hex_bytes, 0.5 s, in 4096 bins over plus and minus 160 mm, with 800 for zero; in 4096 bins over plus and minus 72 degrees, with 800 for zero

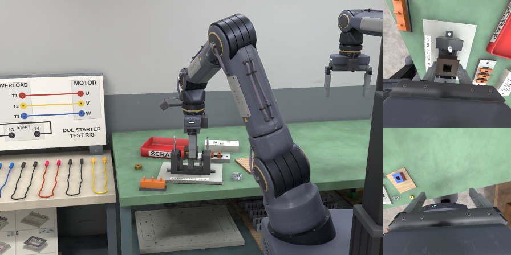R 487 339 1524, 0 100 0, 100 0 3, 110. L 6 499 1424, 0 100 0, 7 0 100, 48. Base. Camera 577, 0 29 96, 100 0 0

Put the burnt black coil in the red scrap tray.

80080180080080080000092BA8B40A80080080099C800800800
